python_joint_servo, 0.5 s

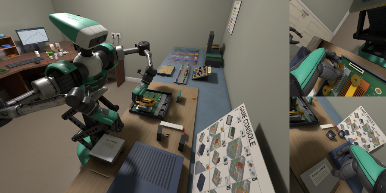R joints 109 105 -87 133 94 -63 5, 398 -325 163, 0 0 -100, 91 42 0, 32, tips 15 23 125, 23 71 126, 6 70 126, -10 40 66, -22 39 60. L joints 108 43 -104 111 126 -59 -64, 382 25 77, 1 -1 -100, 49 87 0, 14, tips 20 -33 124, 24 -65 126, 6 -61 125, -10 -43 56, -22 -42 51. Torso joints 206. Base. Camera 698 -702 644, -29 78 -55, 94 34 -1
right.servo_j([1.904, 1.832, -1.516, 2.328, 1.633, -1.106, 0.084])
right.gripper.move(0.032)
right.move_thumb(0.015, 0.023, 0.125)
right.move_index(0.023, 0.071, 0.126)
right.move_middle(0.006, 0.070, 0.126)
right.move_ring(-0.010, 0.040, 0.066)
right.move_little(-0.022, 0.039, 0.060)
left.servo_j([1.889, 0.748, -1.820, 1.940, 2.197, -1.025, -1.122])
left.gripper.move(0.014)
left.move_thumb(0.020, -0.033, 0.124)
left.move_index(0.024, -0.065, 0.126)
left.move_middle(0.006, -0.061, 0.125)
left.move_ring(-0.010, -0.043, 0.056)
left.move_little(-0.022, -0.042, 0.051)
torso.move(0.206)
base.move(0.000, 0.000, 0.000)

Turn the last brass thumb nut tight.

right.servo_j([1.903, 1.830, -1.517, 2.322, 1.635, -1.105, 0.080])
right.move_little(-0.021, 0.039, 0.060)
left.servo_j([1.875, 0.696, -1.804, 1.876, 2.240, -1.111, -1.252])
left.gripper.move(0.000)
left.move_thumb(0.012, -0.051, 0.117)
left.move_index(0.022, -0.049, 0.121)
left.move_middle(0.006, -0.052, 0.122)
left.move_little(-0.021, -0.042, 0.051)
